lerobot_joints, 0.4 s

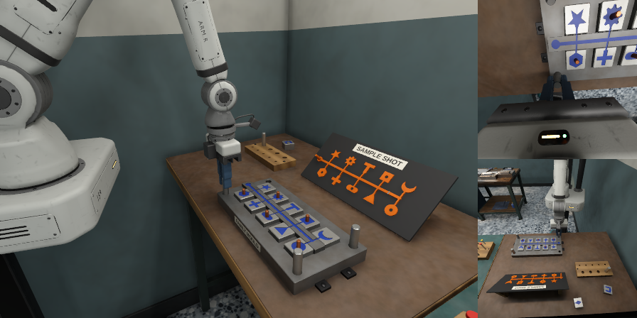R joints -9 35 131 0 13 -5, 440 60 66, 0 0 -100, 24 -97 0, 15. Torso joints 584. Base. Camera 352 -566 400, 18 90 -40, 98 -22 -4
{"j1.pos": -8.9, "j2.pos": 35.0, "j3.pos": 131.4, "j4.pos": 0.0, "j5.pos": 13.4, "j6.pos": -5.2, "grip.pos": 13, "t1.pos": 584.1, "forward.pos": 0.0, "left.pos": 0.0, "turn_left.pos": 0.0}

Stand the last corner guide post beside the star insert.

{"j1.pos": -8.9, "j2.pos": 35.1, "j3.pos": 131.4, "j4.pos": 0.0, "j5.pos": 13.4, "j6.pos": -5.2, "grip.pos": 26, "t1.pos": 584.1, "forward.pos": -0.1, "left.pos": 0.0, "turn_left.pos": 0.0}
